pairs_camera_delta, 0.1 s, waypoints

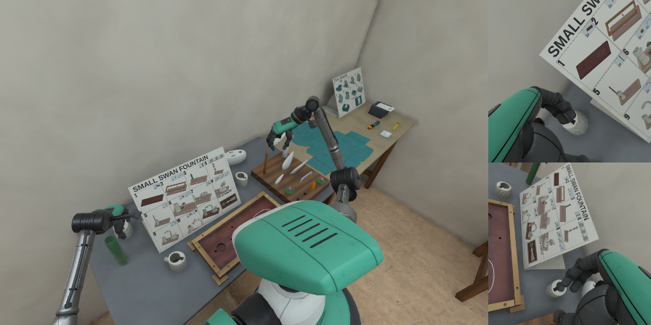R 147 -66 995, -3 74 67, -100 0 -6, 31, tips 15 23 125, 23 69 125, 6 70 125, -10 40 66, -21 39 60. L -413 225 809, -4 73 68, 27 66 -70, 51, tips 15 -14 124, 24 -80 126, 6 -80 126, -10 -40 66, -22 -39 60. Base. Camera 889, 4 -74 -67

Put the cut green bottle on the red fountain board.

R: position x=+0 y=-1 z=+1 rotation rx=-0.1 ry=-0.1 rz=+0.0 grip=+1 thumb thumb_x=+0 thumb_y=+0 thumb_z=+0 index index_x=+0 index_y=+0 index_z=+0 middle middle_x=+0 middle_y=+0 middle_z=+0 ring ring_x=+0 ring_y=+0 ring_z=+0 little little_x=+0 little_y=+0 little_z=-1 | L: position x=-50 y=+16 z=-19 rotation rx=-0.4 ry=+2.7 rz=+2.3 grip=-1 thumb thumb_x=+0 thumb_y=-1 thumb_z=+0 index index_x=+0 index_y=+0 index_z=+0 middle middle_x=+0 middle_y=+0 middle_z=+0 ring ring_x=+0 ring_y=+0 ring_z=-1 little little_x=+0 little_y=+0 little_z=-1 | base forward=+0 left=+0 turn_left=+0.0
